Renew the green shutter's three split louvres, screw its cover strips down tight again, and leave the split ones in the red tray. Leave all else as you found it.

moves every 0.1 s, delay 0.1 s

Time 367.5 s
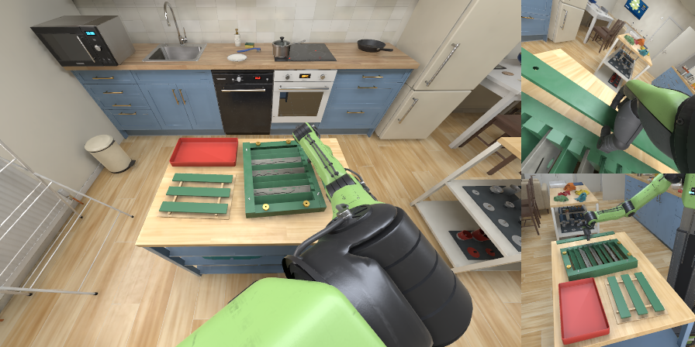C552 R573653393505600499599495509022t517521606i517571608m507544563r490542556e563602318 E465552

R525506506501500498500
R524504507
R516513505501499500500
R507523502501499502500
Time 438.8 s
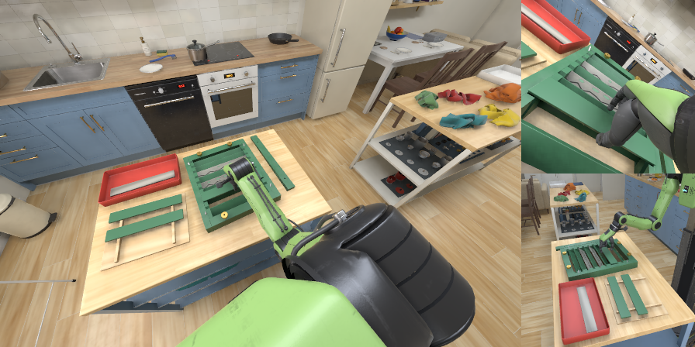C552 R470656363500600500454500589035t514513624i515581625m506543574r490540566e525628286 E465552

R500505500
hold
hold
Rt500505500i500496500
Ri500495500
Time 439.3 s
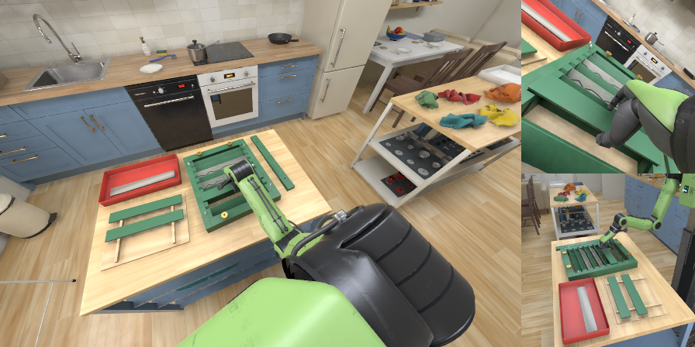C552 R470658363500600500454500589034t514513624i515581625m506543574r490540566e525628286 E465552

R500500500t500505500i500495500
Rt500504500i500495500
Rt501500500i500495500
Rt501503500
Rt501508499i501492499m500500498r500500498
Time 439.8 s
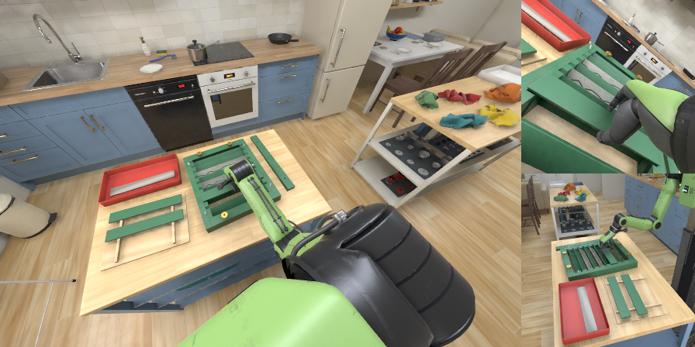C552 R470658363500600500454500589028t515517625i515575626m506543574r490540566e525628286 E465552

Rt501513498i502490498m500500497r500500497
Rm500500497
Rt500513498i501488498m500500497r500500497
Rm500500497r500500497
Rm500500497
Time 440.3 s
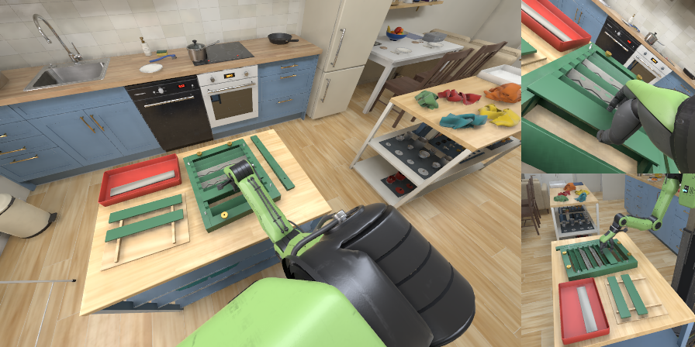C552 R470658363500600500454500589026t515518624i515574625m506543570r490540562e525628286 E465552

Rm500500497r500500497
hold
R500500502m500500497r500501497
R500500504
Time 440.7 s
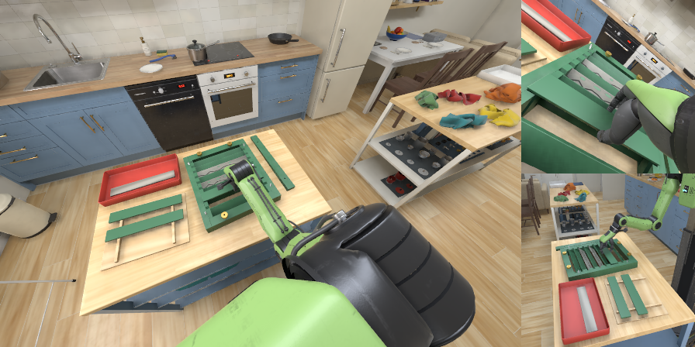C552 R470658363500600500454500589026t515518624i515574625m506543567r490541559e525628286 E465552

hold
Rt501513498m500501498r500501498
hold
hold
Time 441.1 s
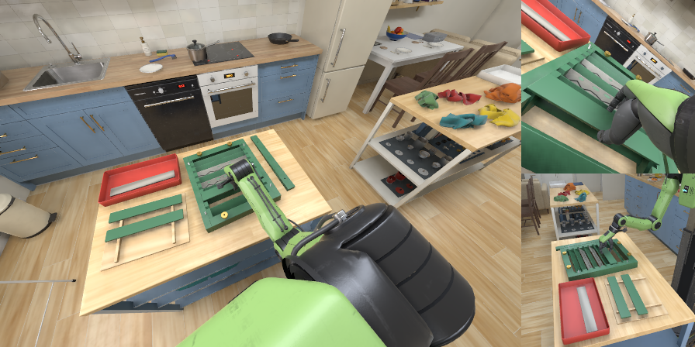C552 R470658364500600500454500589026t515518624i515574625m506544564r490542556e525628286 E465552

R500500501500501500500
R500500501500501501500
R500499501503501503500
R501499499506500505500
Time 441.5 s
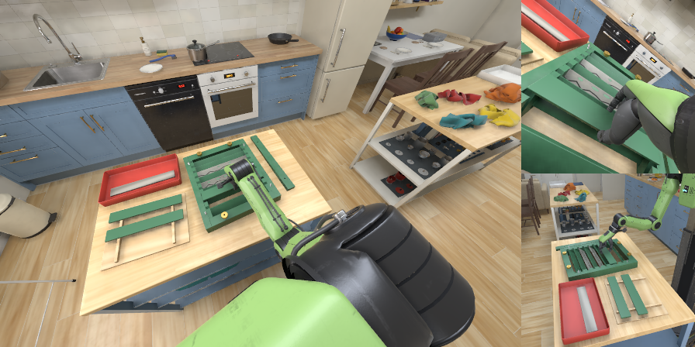C552 R470658364498600501456498590026t515518624i515574625m506544563r490542556e525628286 E465552

R502499498508500506500
R502499497509500507500
R502498496511500509500
R502499496513499510500
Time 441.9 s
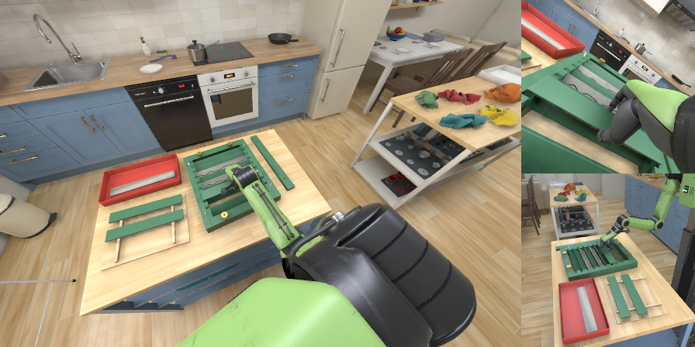C552 R470657364488598514457482588026t515519624i515574626m506544563r490542556e531630279 E465552

R500499496510499508500
R499500497506499505500
R497500499
hold
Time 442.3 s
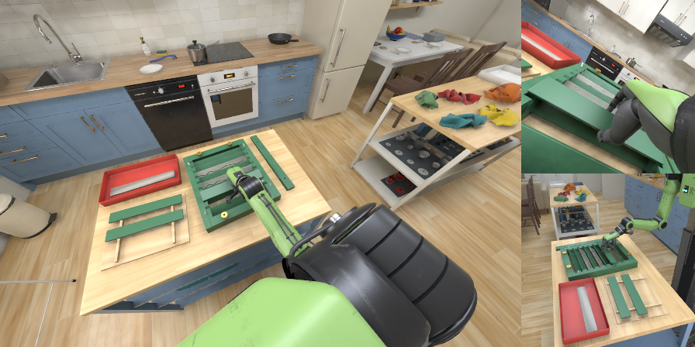C552 R469656363480595524457469585026t514519624i515575626m506544563r490542556e535631274 E465552

hold
R499500499
R500500500
R501500500t502509499i501490499r500501500
Rt501503500i501497500r500501500
R501500500t500499500i500501500r500499500
Rt500498500i500502500r500499500
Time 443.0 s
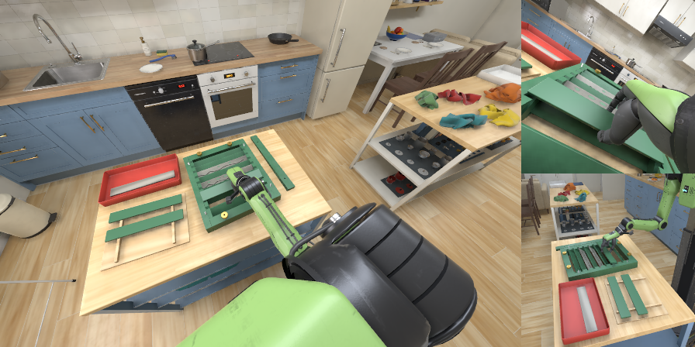C552 R470656363480595524457469585027t514518624i515575626m506544563r490543556e535631274 E465552

Rt500497500i500503500
Rt500497500i500503500
Rm500499504r500499503
Rm500499507r500499505
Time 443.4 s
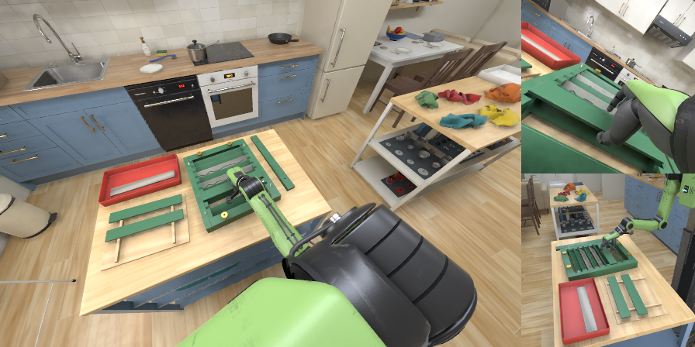C552 R470656363480595524458469585032t514515624i515579626m506544563r490542556e535631274 E465552

R500500500499500500500t501500500m500499507r500499505
R499499502495500496500m500500506r500499506
R497498503490500491500m500500504r500499505
R496496503487499489500r500500504
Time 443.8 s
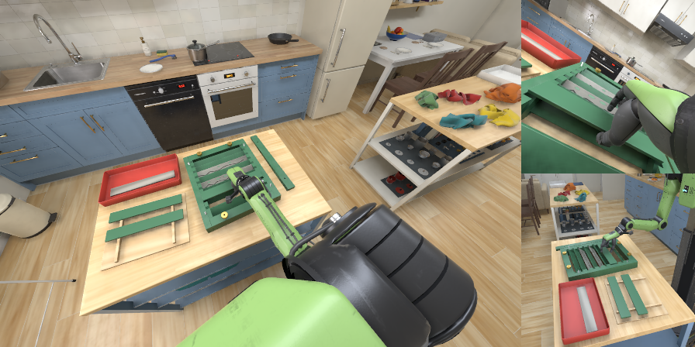C552 R470656364484597520457475587032t515514624i515579626m506543572r490540563e532631278 E465552

R497495501487499489500m500500502
R497494503489499491500
R496495505491500493500
R496497508
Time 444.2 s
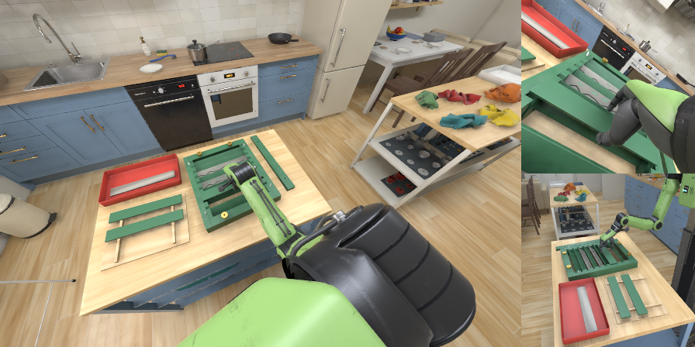C552 R469654364498600503454496589032t515514624i515579626m506543574r490540566e524628287 E465552

R496499508
R498503505
R500505502
R501504500501500501500
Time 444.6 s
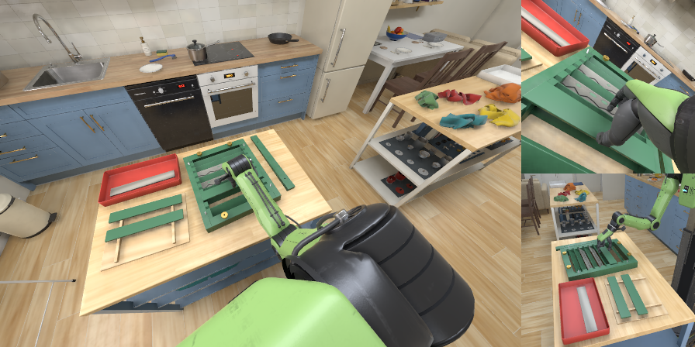C552 R468655366500600500454500589032t515514624i515579626m506543574r490540566e523627289 E465552

R501501499503500502500
R502500498504500502500
R503500497505500503500
R503500496507499504500
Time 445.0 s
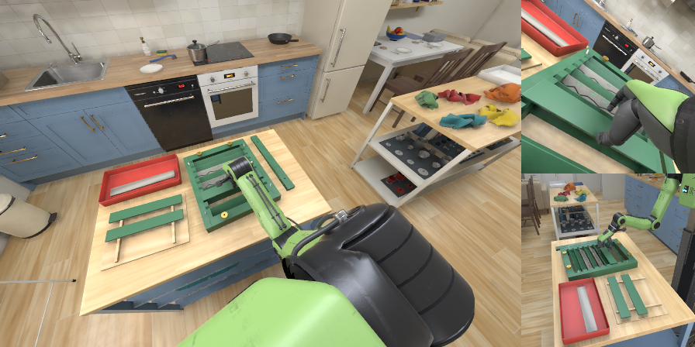C552 R468655366497600504454495589032t515515624i515579626m506543574r490540566e525628286 E465552

R503501495509499506500
R503501495509499506500
R503501495508499506500
R502501496507499505500t499499500
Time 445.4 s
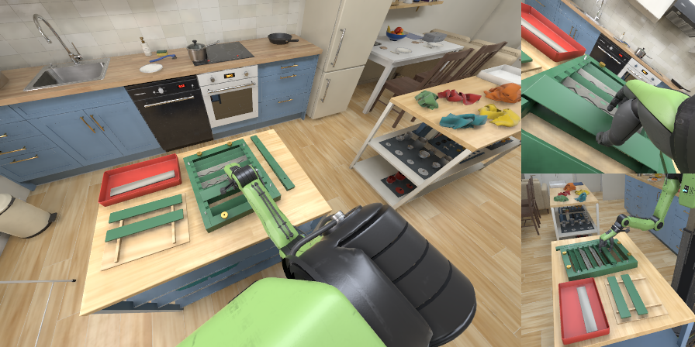C552 R469655365490598516454481587032t515515624i515579626m506543574r490540566e530630280 E465552

R502502497505499503500
R501502498
hold
R499495501496501498500
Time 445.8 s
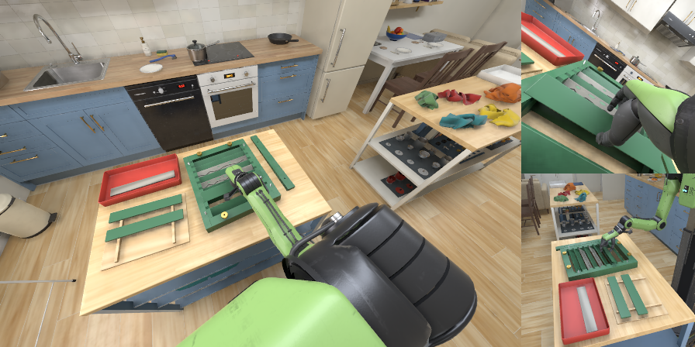C552 R470655364486597521454475585032t515514624i515579626m506543574r490540566e533631277 E465552

R498487502492501495500
R498480502489501492500
R499480500488501492500
R500486499491501495500
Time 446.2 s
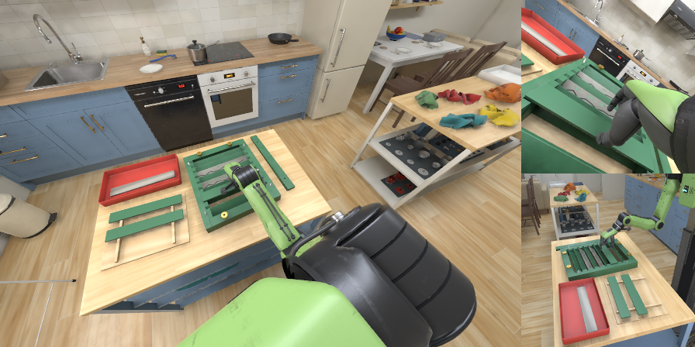C552 R470650364494599510454488588033t515514624i515579626m506543574r490540566e527629285 E465552

hold
hold
R500500500500500500500
R500501500t500498500i500502500
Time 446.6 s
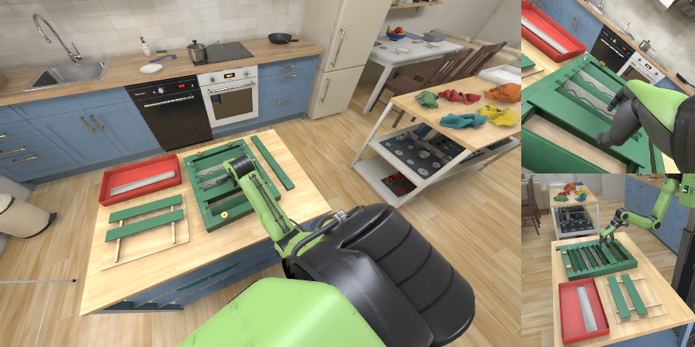C552 R470648363497600504454495589033t515514624i515579626m506543574r490540566e525628287 E465552

R500507500498500499500
R500513499495501497500
R500516499
R500516500
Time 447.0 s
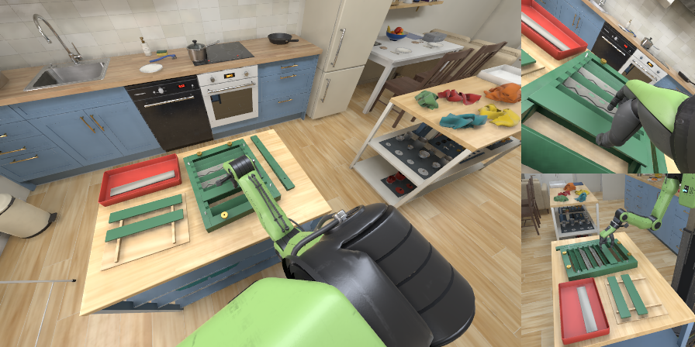C552 R470651363499600500455500589035t514512624i515581626m506543574r490540566e524628287 E465552

R500515499500500500500
R500512499
R500508500
R500504501
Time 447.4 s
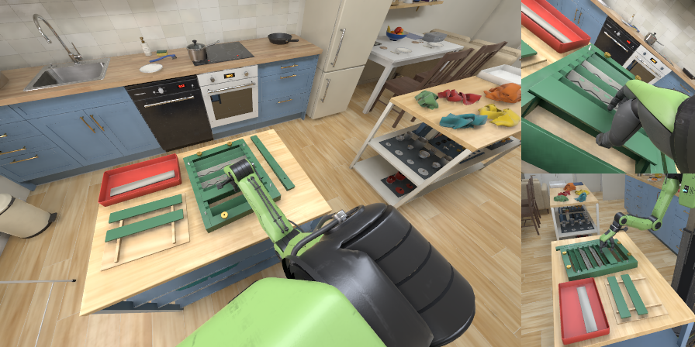C552 R470657363499600500455500589035t514512624i515581626m506543574r490540566e525628286 E465552

R500502500
hold
hold
Rt500505500i500496500
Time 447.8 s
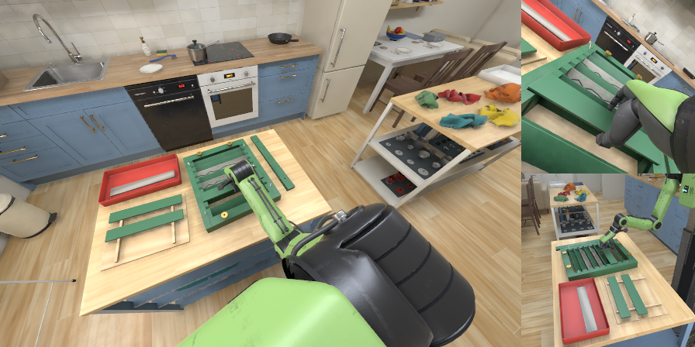C552 R470658363499600500455500589035t514512624i515581626m506543574r490540566e525628285 E465552

Ri500495500
Rt500505500
Rt500504500i500494500
Rt500504500i500493500
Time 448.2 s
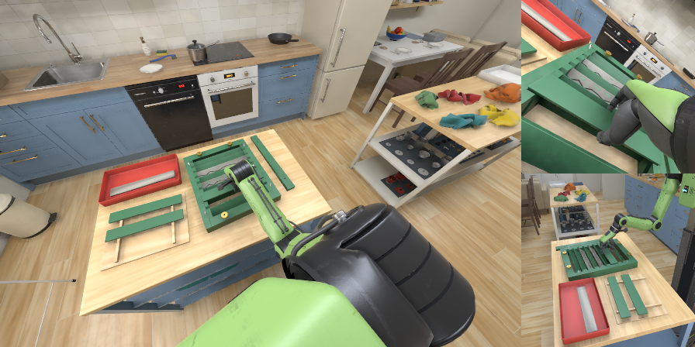C552 R470658363499600500455500589028t515517624i515576626m506543574r490540566e525628285 E465552

Rt501500500i500497499
Rt501505500i501494499m500500499
Rt501510498i501491498m500500497r500500497
Rt501513498i502489498
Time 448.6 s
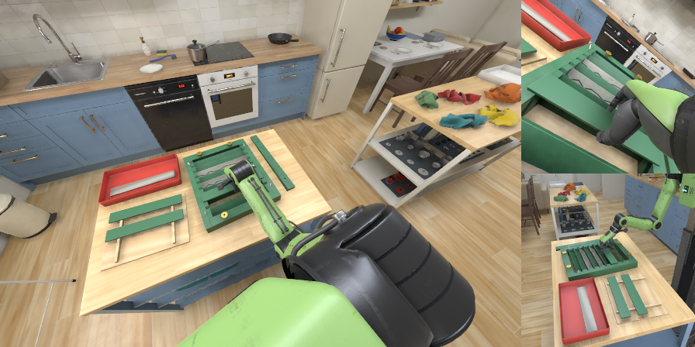C552 R470658363499600500455500589027t515517625i515574625m506543573r490540565e525628285 E465552

Ri501489498m500500497r500500497
Rt500513498i501487498m500500497r500500497
Rm500500497
Rm500500497r500500497
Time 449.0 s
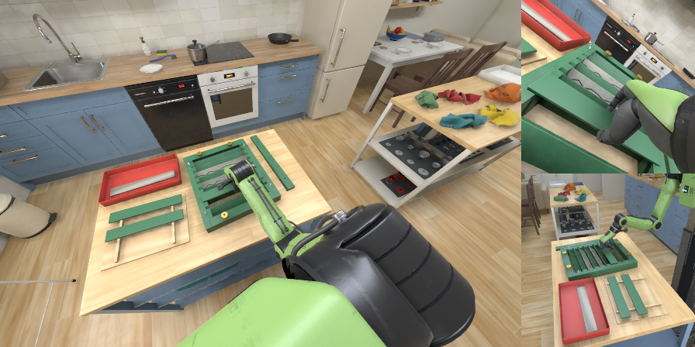C552 R470658363499600500455500589026t515518624i515574625m506543569r490541561e525628285 E465552

hold
R500499503t501512498m500500497r500501497
R499499505
Rm500500497r500501498
R500500501
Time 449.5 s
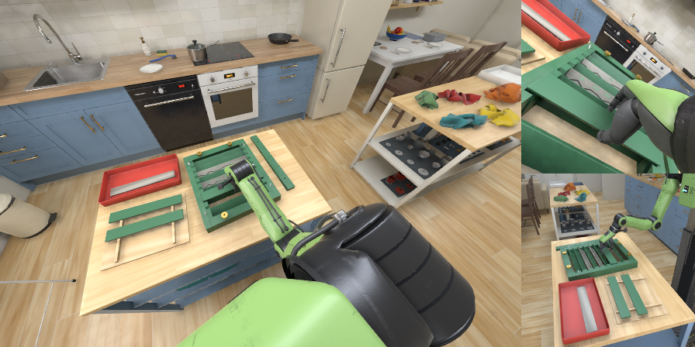C552 R470658364500600500455500589026t515518624i515574626m506543565r490541557e525628287 E465552

Ri502488498m500501498r499501499
hold
hold
R500500500503500502500
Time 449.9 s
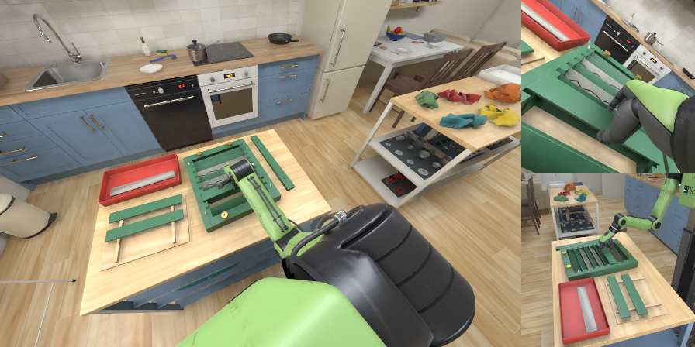C552 R470658364500600500455500589026t515518624i515574626m506544563r489542556e525628287 E465552

R500500499506500504500
R501499498508500506500
R502498498509500507500
R502498497512499509500
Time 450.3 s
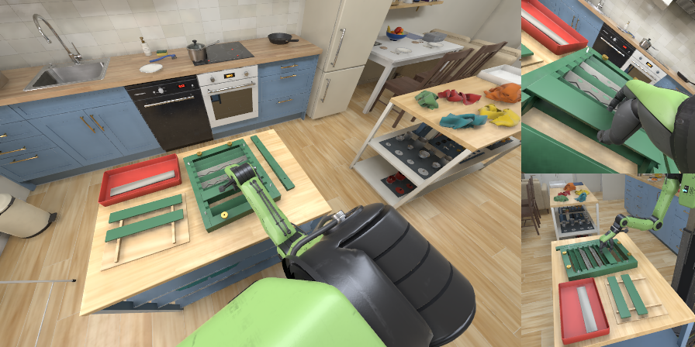C552 R470657364493599508455489589026t515518624i515574626m506544563r489543556e529630282 E465552

R501498496513499510500
R500499496510499508500
R499500497506500505500
R498500499502500503500
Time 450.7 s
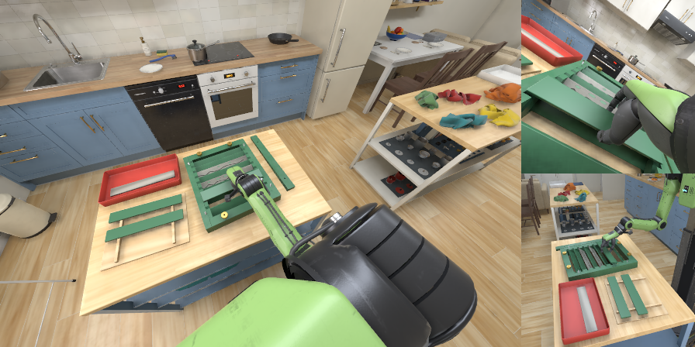C552 R470657363482596523456471585026t515518624i515574626m506544563r489543556e535631275 E465552

R498500499
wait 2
R500500500
R501500501t502509499i501491499
Rt501503500i500497500
Rt500499500i500501500
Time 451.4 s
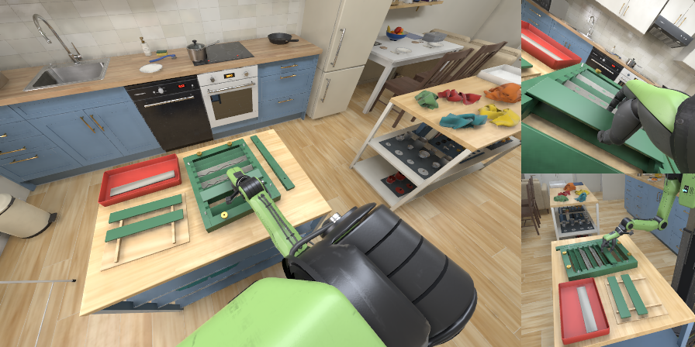C552 R470657363480595524457470585027t514518624i515574626m506544563r489543556e535631274 E465552

Rt499498500i500502500
Rt499497500i500503500
Rt500497500i500503500
Ri500503500m500499503r500499503
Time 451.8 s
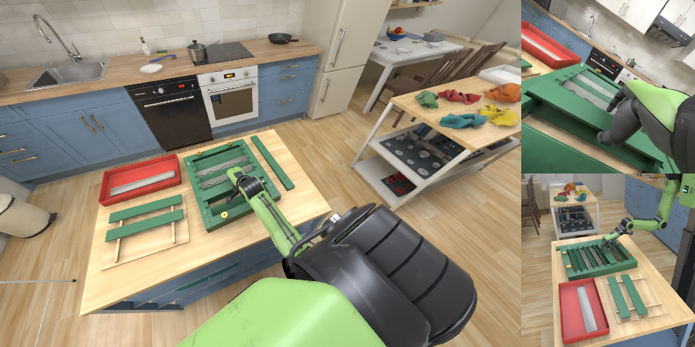C552 R470657363480595524457469585031t514515624i515577626m506544563r489543556e535631274 E465552

Rt501499500m500500506r500499505
R500500500500500499500t501500500m500499507r501499505
R499499502495500495500m500500506r501499505
R497498503490500491500m500500505r500499505
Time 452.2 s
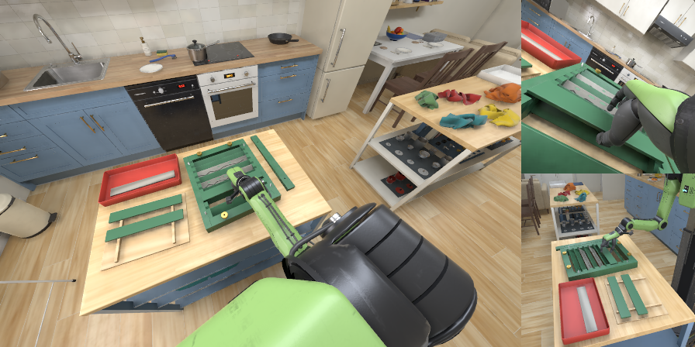C552 R470657363481595523457471585033t515514624i515580626m506543570r490541561e534631276 E465552

R496496503487500489500r500499504
R497495501487500489500m500500502
R497493502489500491500
R497494505491500494500
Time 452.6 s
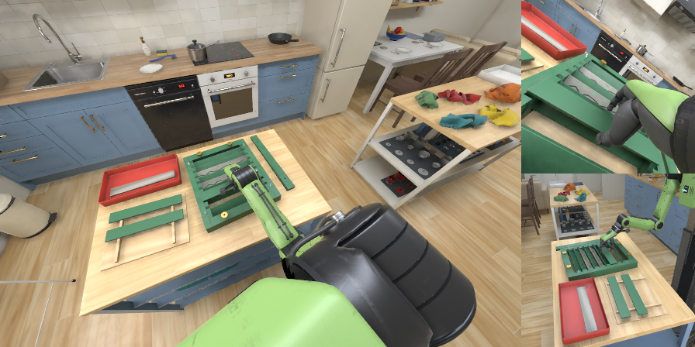C552 R469655364495600506454492588033t515514624i515580626m506543574r490540566e526628285 E465552

R496497508495501496500
R496500508
R497503505
R499505502
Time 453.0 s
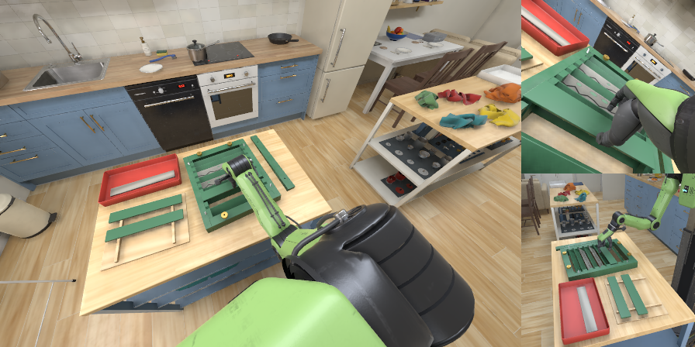C552 R468654366500600500454500589033t515514624i515580626m506543574r490540566e522627289 E465552

R501503500502500501500
R502501499504500502500
R503500498504500502500
R503500497505500503500
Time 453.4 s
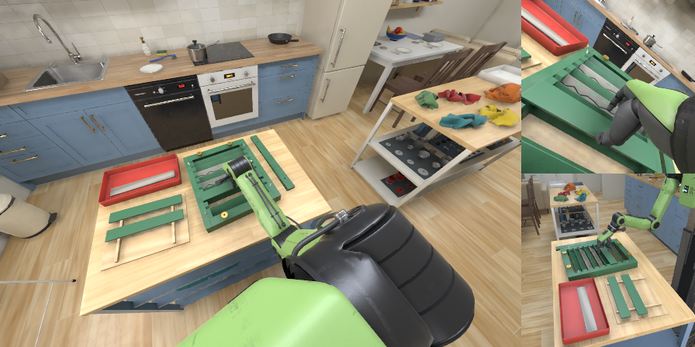C552 R468655367498600503454497589033t515514624i515580626m506543574r490540566e524627288 E465552

R503500496507499504500
R503501495509499506500
R502501495509499506500
R502501495508499506500
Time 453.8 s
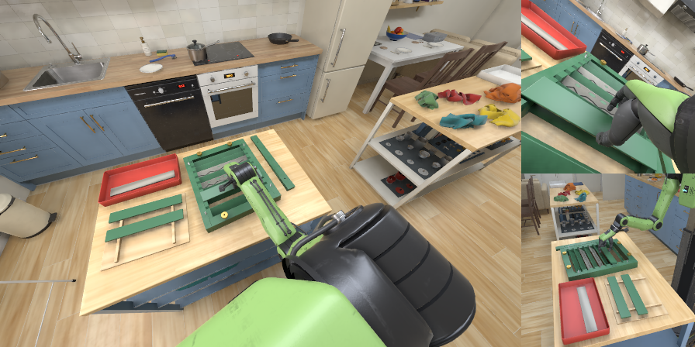C552 R469655365492599513454485587032t515514624i515580626m506543574r490540566e529630281 E465552

R502501496507499504500
R502502497505499503500
R501502498
R500500499
